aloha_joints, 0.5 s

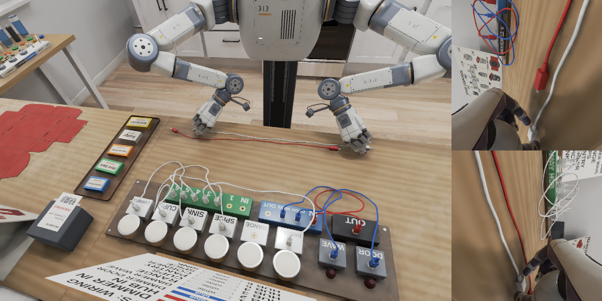R joints 86 34 -133 135 30 -114 96, 375 -269 815, 0 -72 -69, 100 1 0, 14, tips 15 26 124, 15 67 125, 7 43 74, -10 40 66, -21 39 60. L joints 73 55 -119 137 12 -112 75, 378 328 816, -1 72 -69, -100 -2 0, 13, tips 15 -27 125, 15 -67 125, 6 -43 74, -10 -40 66, -21 -39 59. Torso joints 652. Base. Camera 1011 91 1485, -61 -25 -75, -25 96 -12
[1.272, 0.958, -2.070, 2.383, 0.203, -1.962, 1.310, 0.14, 0.015, -0.027, 0.125, 0.015, -0.067, 0.125, 0.006, -0.043, 0.074, -0.010, -0.040, 0.066, -0.021, -0.039, 0.059, 1.506, 0.599, -2.323, 2.360, 0.518, -1.994, 1.667, 0.14, 0.015, 0.026, 0.124, 0.015, 0.067, 0.125, 0.007, 0.043, 0.074, -0.010, 0.040, 0.066, -0.021, 0.039, 0.060, 0.652, 0.000, 0.000, 0.000]

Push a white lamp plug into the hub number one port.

[1.264, 0.955, -2.072, 2.374, 0.197, -1.956, 1.315, 0.08, 0.015, -0.033, 0.125, 0.015, -0.063, 0.125, 0.006, -0.043, 0.074, -0.010, -0.040, 0.065, -0.021, -0.039, 0.059, 1.501, 0.599, -2.325, 2.351, 0.512, -1.985, 1.664, 0.10, 0.015, 0.030, 0.124, 0.016, 0.062, 0.125, 0.007, 0.043, 0.074, -0.010, 0.040, 0.066, -0.021, 0.040, 0.061, 0.652, 0.000, 0.000, 0.000]
